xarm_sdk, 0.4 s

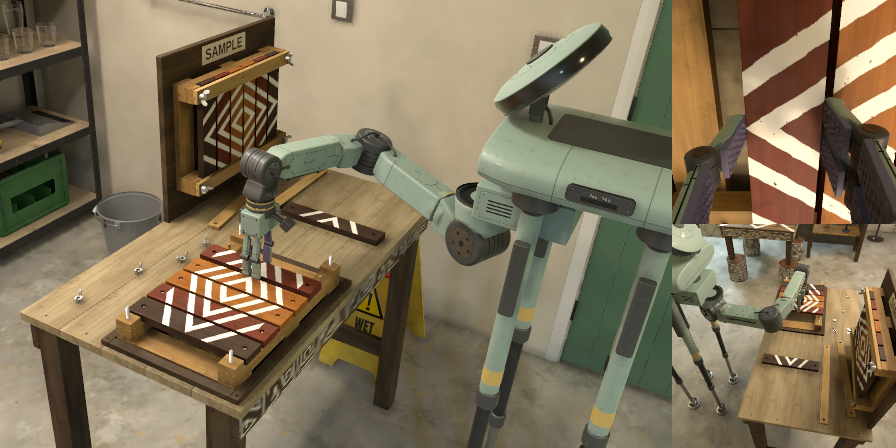R 661 230 82, -1 0 -100, 0 100 0, 54. Base. Camera -100 1442 1006, 37 -79 -49, -88 -46 7
arm.set_servo_cartesian([660.8, 230.3, 81.9, 179.9, -0.6, -179.7])
arm.set_gripper_position(385)
base.move(0.0, 0.0, 0.0)

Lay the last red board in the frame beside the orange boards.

arm.set_servo_cartesian([660.5, 230.4, 81.9, 179.9, -0.4, -179.7])
arm.set_gripper_position(457)
base.move(0.2, 0.1, 0.0)
